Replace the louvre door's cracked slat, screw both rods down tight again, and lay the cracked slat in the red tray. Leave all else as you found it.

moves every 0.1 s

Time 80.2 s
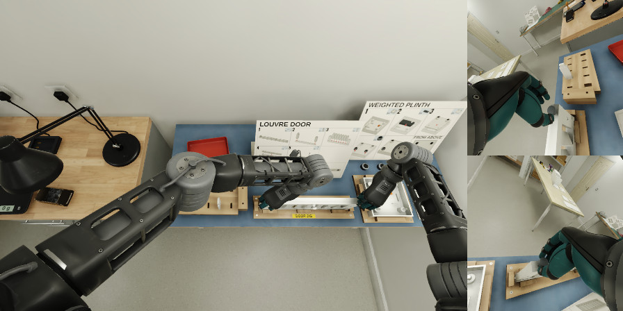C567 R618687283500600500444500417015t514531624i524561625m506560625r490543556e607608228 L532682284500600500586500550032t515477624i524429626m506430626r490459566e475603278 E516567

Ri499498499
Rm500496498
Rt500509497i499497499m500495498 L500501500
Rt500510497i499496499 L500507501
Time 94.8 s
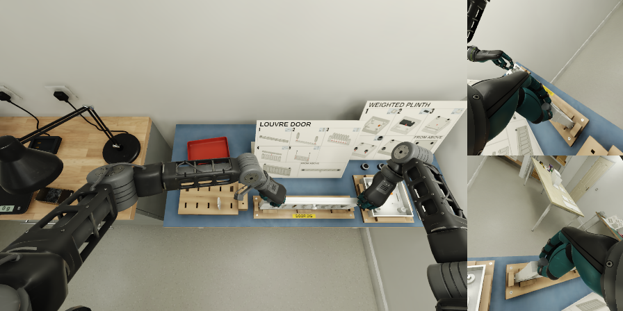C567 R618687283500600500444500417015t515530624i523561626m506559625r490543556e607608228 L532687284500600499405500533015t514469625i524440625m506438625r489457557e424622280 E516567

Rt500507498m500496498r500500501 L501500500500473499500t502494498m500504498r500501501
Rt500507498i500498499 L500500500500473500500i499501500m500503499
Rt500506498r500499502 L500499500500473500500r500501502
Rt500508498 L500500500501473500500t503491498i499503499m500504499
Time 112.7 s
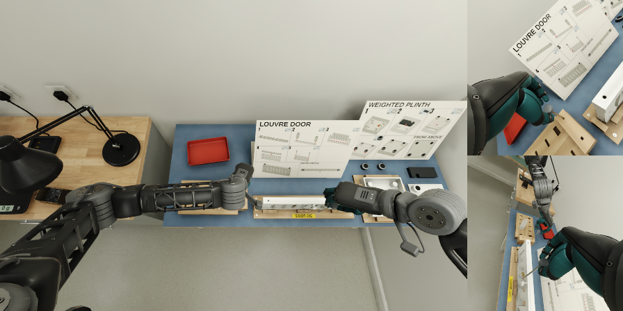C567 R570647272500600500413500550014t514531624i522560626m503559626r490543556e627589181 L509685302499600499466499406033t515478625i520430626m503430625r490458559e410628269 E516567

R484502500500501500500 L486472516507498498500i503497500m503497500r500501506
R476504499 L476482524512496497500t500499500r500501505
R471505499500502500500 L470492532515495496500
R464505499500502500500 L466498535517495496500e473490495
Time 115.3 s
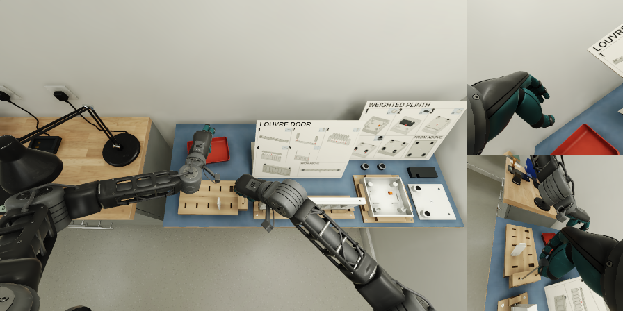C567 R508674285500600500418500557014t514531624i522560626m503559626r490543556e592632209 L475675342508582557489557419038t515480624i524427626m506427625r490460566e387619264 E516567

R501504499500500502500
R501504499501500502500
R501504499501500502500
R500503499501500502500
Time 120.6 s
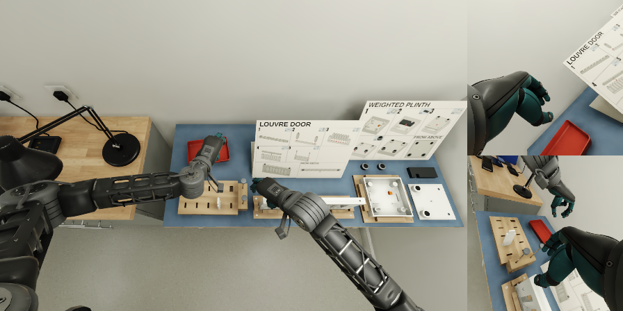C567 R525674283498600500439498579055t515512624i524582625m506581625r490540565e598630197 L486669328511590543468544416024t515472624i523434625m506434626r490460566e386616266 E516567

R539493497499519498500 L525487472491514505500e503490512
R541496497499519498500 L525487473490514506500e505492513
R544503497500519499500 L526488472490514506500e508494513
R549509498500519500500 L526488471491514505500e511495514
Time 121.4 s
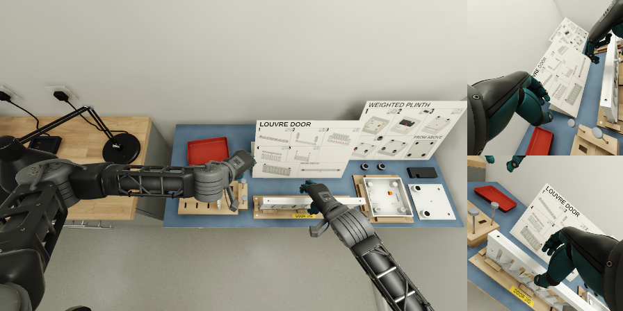C567 R565681281500600500489500599055t515512624i524582625m506581625r490540566e608621178 L508659303506599513430513430024t515472624i523434625m506433626r490460567e395612278 E516567

R537513498500513500500 L525488473491513505500
R525509499500509500500 L523489476492512505500
R512504500 L517491481493509504500e519495512
R504502500 L511494487495506503500
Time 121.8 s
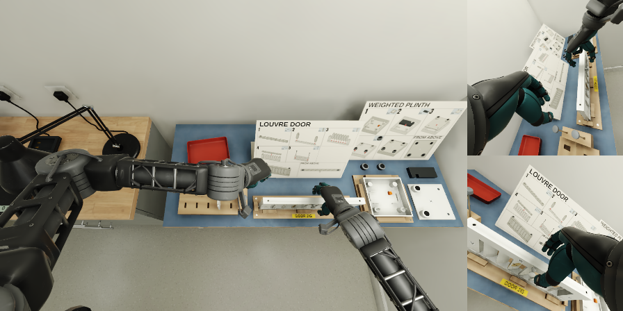C567 R574684281499600500500500600055t515512624i524582625m506581625r490540566e608620174 L517655293500600501419501441024t515472624i523434625m506433626r490460567e404611284 E516567

R500500500 L506497494498503501500
L502500498
hold
hold
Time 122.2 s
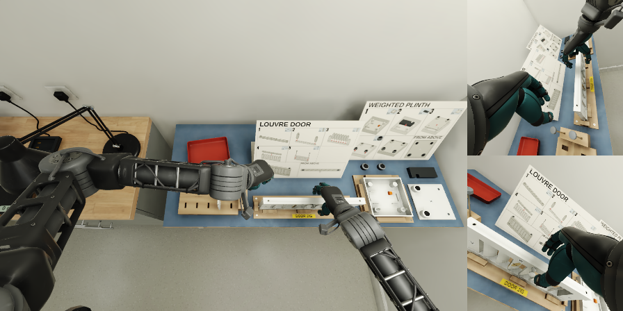C567 R574684281500600500500500600055t515512624i524582625m506581625r490540566e609620174 L517655292500600500418500442024t515472624i523434625m506433626r490460567e406610285 E516567

R499508500
R498517500
R498521500
R499519500
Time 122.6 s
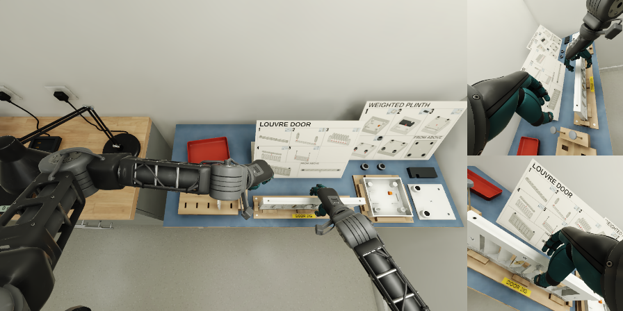C567 R574690281499600500500500600055t515512624i524582625m506581625r490540566e606622174 L517655292500600500418500442024t515472624i523434625m506433626r490460567e406610285 E516567

R500516500
R500513500
R499507500
hold
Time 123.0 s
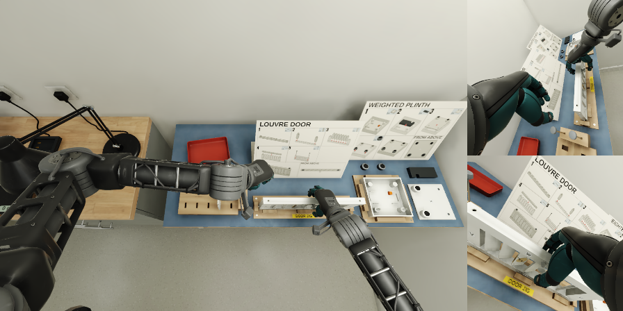C567 R573695281500600500500500600055t515512624i524582625m506581625r490540566e604624174 L517655292500600500418500442024t515472624i523434625m506433626r490460567e406610285 E516567

R500500500
hold
R500500500500499499500t500505500i500495500m500495500
R500500500
Rt500505500i500495500m500495500
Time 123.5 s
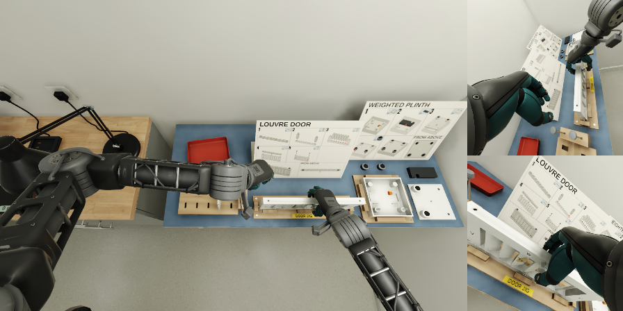C567 R573695281500600500499500600048t515515624i524578625m506578625r490540566e604624175 L517655292500600500418500442024t515472624i523434625m506433626r490460567e406610285 E516567

Rt500504500i500495500m500495500
Rt500504500i500495500
Rt500504500m500497500
Rt500506499m500497499
Rt501519496i499491498m500491497r500501498
Rt503531491i498485496m500485495r500500497
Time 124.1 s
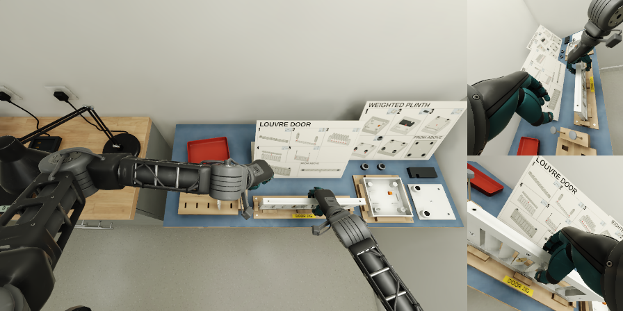C567 R573695281500600500499500600039t515520624i524574625m506573625r490540566e604624175 L517655292500600500418500442024t515472624i523434625m506433626r490460567e406610285 E516567

R500499500t502527492m500486495
R500497500t502525493i499486497m499486496r500500497
R500496500t502522495i499488498m499487497r500500497
R500495500t502519496i499490498m499489497
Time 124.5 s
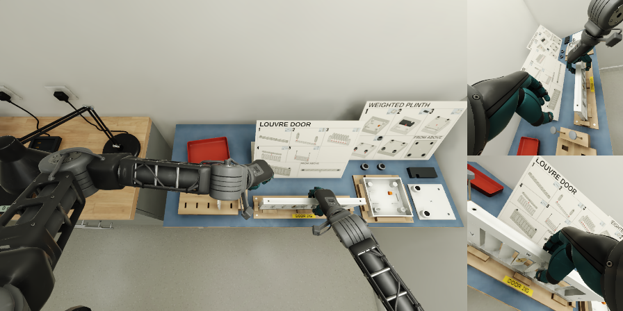C567 R573694281500600500499500600037t515520624i524573625m506573625r490540562e605624174 L517655292500600500418500442024t515472624i523434625m506433626r490460567e406610285 E516567

R500494500t501516497i499491499m500491498r500500497
R501492500t501512498i500494499m500493498
R501490500t501509498i500495499m500495498r500501497
R500489500t501507499i500496499m500496499
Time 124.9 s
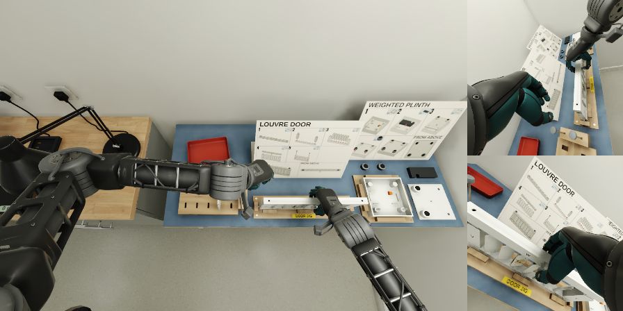C567 R574691281500600500499500600038t515519624i524573626m506573626r490541558e606622174 L517655292500600500418500442024t515472624i523434625m506433626r490460567e406610285 E516567

R500490500t500506499i499497499r500501499
R500491500t500509499i499496499r500501500
Rt501514498i499494499m500493498r500501500
Rt501516497i500493499r500501499
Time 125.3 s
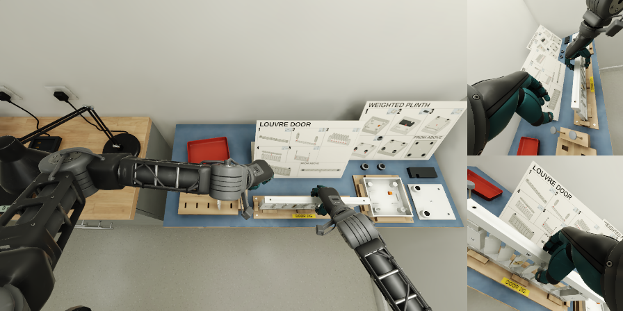C567 R574688281500600500499500600039t515519624i523573625m506573626r490542557e607621174 L517655292500600500418500442024t515472624i523434625m506433626r490460567e406610285 E516567

Rm500492498
Rr500501499
Rt501513498i499493499m499493498
Rt501512498i499494499
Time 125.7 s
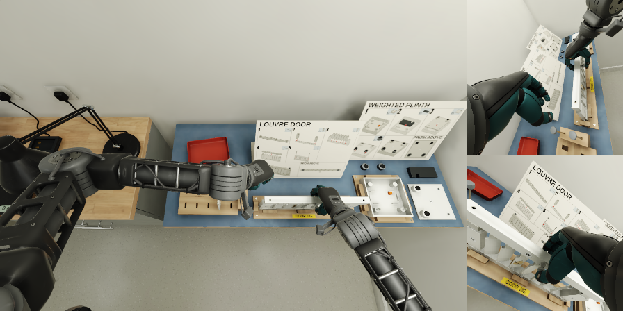C567 R574688281500600500499500600038t515520624i524573625m507573626r490543556e607621174 L517655292500600500418500442024t515472624i523434625m506433626r490460567e406610285 E516567

R500498501t501511498m499494498 L501500500500501500500
R502490502t501510498i499495499 L505501499500506500500
R506483504 L510503498500512500500
R519486511t500511498 L516505497500519500500
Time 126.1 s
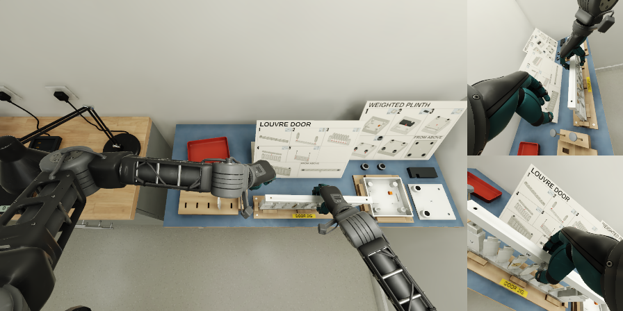C567 R575684282500600500499500600039t515519624i523573625m506572625r490543556e608620175 L520656291500600501414500450024t515472624i523434625m506433626r490460567e407610286 E516567

R532494518t500514498i500494499m500494498 L520506496500524500500
R541497524t500516497i500493499m500493498 L522506497500526500500
R544497526t501516497 L522506496499526500500
R545497527t501515498 L522506496499526499500
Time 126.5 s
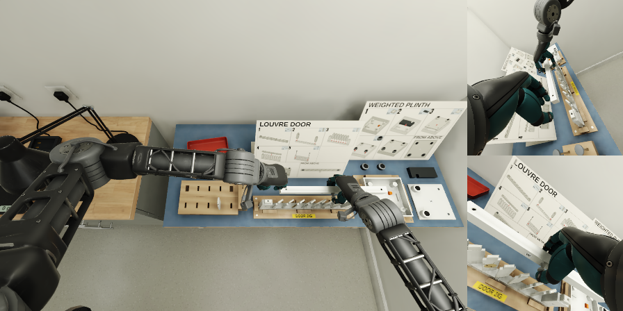C567 R590683291500600499499501600038t515519624i524573625m506573625r490543556e613616181 L529658289500600500401500485024t515472624i523434625m506433626r490460567e414606290 E516567

R546497527t501514498 L522507496500527499500
R545498527t501513498i499494499m500493498 L522507496500527500500
R544498526t501511498i499495499m500494498 L522507496500527500500
R539498523t501509498m500495498 L522506496500527500500
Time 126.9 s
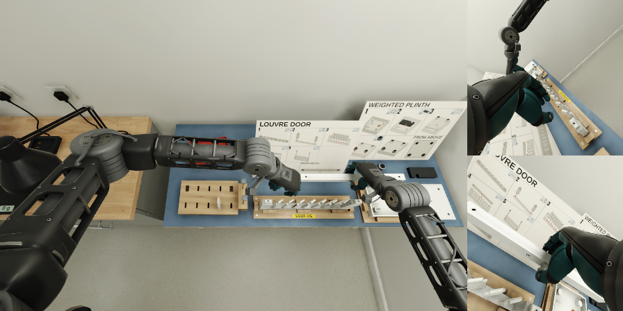C567 R610682303500600499499501600038t515519625i524573625m506573625r490543556e615614191 L538661288500600500403500525024t515472624i523434625m506433626r490460567e426604293 E516567

R533498519t501508499i500496499m500496499 L522507496500527500500
R524499514 L522509495501527498500
R516499509501501500500t501513498i500495499m500494499 L522511495503526496500
R507500504t501515497i499494499m500493498 L521517495508522492500e525506493
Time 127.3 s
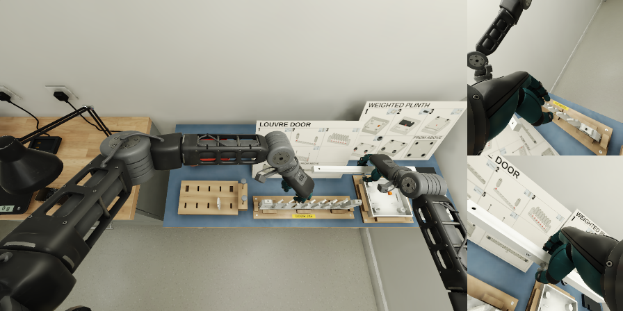C567 R621681309500600500499500600039t515519625i524573625m506573625r490543556e614614198 L548665286503600502420501560024t515472624i523434625m506433626r490460567e441605292 E516567

R503499502500500500500 L520524495513518487500
Rt501513498 L518529496515514484500
Rt500512498 L517530496516512482500
Rm499494498 L516529497516511482500
